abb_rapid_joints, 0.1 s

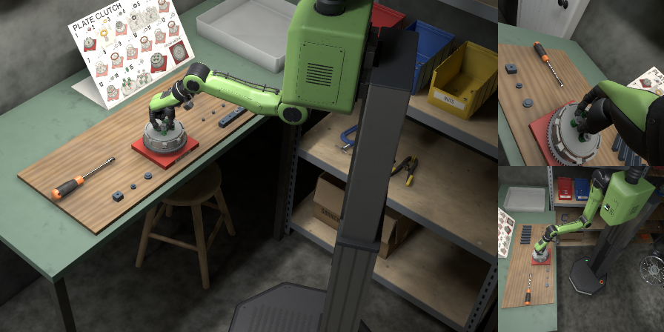R joints 4 1 98 -65 -2, 511 -166 971, 0 -4 -100, 100 2 0, 1, tips 6 36 125, 23 60 126, 7 45 76, -10 41 67. Torso joints 928. Base. Camera -66 1321 2317, 15 -71 -69, -97 -24 4
MoveAbsJ [4.1,1.1,98.1,-65.2,-1.7], vmax, fine, tool0;
g_MoveTo 1.3;
Set_thumb [6.1,36.0,124.9];
Set_index [22.7,59.8,125.8];
Set_middle [6.9,44.7,76.4];
Set_ring [-10.2,41.4,67.2];
Set_torso [928.4];
Set_base [0.0,0.0,0.0];

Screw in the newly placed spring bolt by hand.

g_MoveTo 0.0;
Set_thumb [11.6,39.3,124.9];
Set_index [20.3,56.4,124.8];
Set_middle [6.9,44.8,75.7];
Set_ring [-10.2,41.4,66.5];
